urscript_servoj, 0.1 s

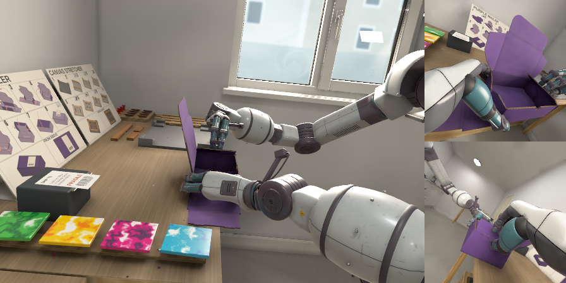R joints 68 36 -28 86 125 -67 -72, 755 -109 919, 6 75 -66, 4 66 75, 19, tips 22 39 153, 30 79 155, 6 78 155. L joints 75 56 -59 108 63 -21 67, 756 98 869, 6 -85 -53, -100 -2 -8, 119, tips 22 15 150, 30 -138 147, 7 -135 152. Torso joints 381. Base. Camera 798 866 1227, -2 -96 -28, -99 -1 10
servoj([1.1904, 0.6362, -0.4954, 1.5072, 2.1822, -1.1720, -1.2569]) # right
rq_move(213) # right
set_thumb([0.022, 0.039, 0.153]) # right
set_index([0.030, 0.079, 0.155]) # right
set_middle([0.006, 0.078, 0.155]) # right
servoj([1.3114, 0.9741, -1.0359, 1.8913, 1.1071, -0.3600, 1.1670]) # left
rq_move(0) # left
set_thumb([0.022, 0.015, 0.150]) # left
set_index([0.030, -0.138, 0.147]) # left
set_middle([0.007, -0.135, 0.152]) # left
set_torso([0.381])
set_base([0.000, 0.000, 0.0000])

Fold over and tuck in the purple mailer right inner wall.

servoj([1.1770, 0.6221, -0.4966, 1.4859, 2.1752, -1.1747, -1.2827]) # right
rq_move(216) # right
set_thumb([0.021, 0.038, 0.153]) # right
set_index([0.030, 0.077, 0.154]) # right
set_middle([0.006, 0.077, 0.154]) # right
servoj([1.3153, 0.9693, -1.0474, 1.8831, 1.1214, -0.3530, 1.1476]) # left
rq_move(6) # left
set_thumb([0.016, 0.000, 0.153]) # left
set_index([0.030, -0.133, 0.149]) # left
set_middle([0.007, -0.124, 0.154]) # left
